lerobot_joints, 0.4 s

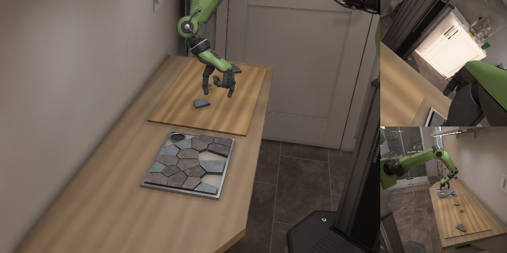R joints -61 132 77 68 16, 432 -386 141, 17 13 -98, -55 84 2, 40, tips 15 9 124, 15 84 125, 7 44 74, -10 40 66. Torso joints 748. Base. Camera 1253 435 732, -55 -64 -53, -76 65 1
{"j1.pos": -60.5, "j2.pos": 132.1, "j3.pos": 77.0, "j4.pos": 68.1, "j5.pos": 15.6, "grip.pos": 41, "thumb_x.pos": 15.4, "thumb_y.pos": 9.1, "thumb_z.pos": 124.4, "index_x.pos": 15.0, "index_y.pos": 84.0, "index_z.pos": 125.2, "middle_x.pos": 6.6, "middle_y.pos": 43.6, "middle_z.pos": 74.5, "ring_x.pos": -10.0, "ring_y.pos": 40.3, "ring_z.pos": 65.6, "t1.pos": 747.9, "forward.pos": 0.0, "left.pos": 0.0, "turn_left.pos": 0.0}

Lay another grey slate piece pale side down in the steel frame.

{"j1.pos": -60.6, "j2.pos": 132.1, "j3.pos": 77.0, "j4.pos": 67.9, "j5.pos": 15.9, "grip.pos": 41, "thumb_x.pos": 15.5, "thumb_y.pos": 8.4, "thumb_z.pos": 124.4, "index_x.pos": 15.0, "index_y.pos": 84.2, "index_z.pos": 125.2, "middle_x.pos": 6.6, "middle_y.pos": 43.7, "middle_z.pos": 73.7, "ring_x.pos": -10.0, "ring_y.pos": 40.3, "ring_z.pos": 65.7, "t1.pos": 747.9, "forward.pos": 0.2, "left.pos": 0.0, "turn_left.pos": -12.0}
